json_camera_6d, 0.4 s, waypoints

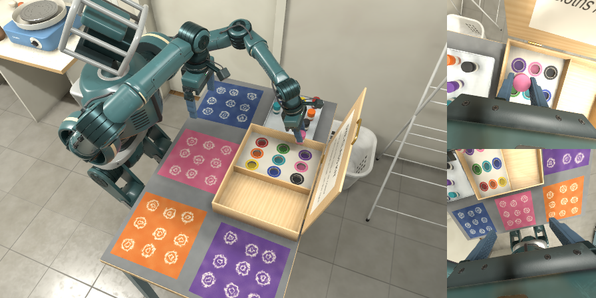R -61 -142 979, 5 61 79, -38 74 -55, 110. L 280 -50 1220, 35 67 66, -38 74 -55, 32. Base. Camera 1091, -5 -61 -79
{"right": {"position": [-0.061, -0.142, 0.979], "rotation": [0.922, 0.278, -0.270, -0.385, 0.744, -0.546], "gripper": 0.110}, "left": {"position": [0.280, -0.050, 1.220], "rotation": [0.856, 0.062, -0.514, -0.383, 0.744, -0.548], "gripper": 0.032}, "base": [0.000, 0.000, 0.000]}

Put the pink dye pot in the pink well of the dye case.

{"right": {"position": [-0.061, -0.142, 0.979], "rotation": [0.922, 0.279, -0.269, -0.384, 0.745, -0.545], "gripper": 0.110}, "left": {"position": [0.292, 0.009, 1.206], "rotation": [0.853, 0.058, -0.518, -0.384, 0.744, -0.548], "gripper": 0.024}, "base": [0.000, 0.000, 0.000]}
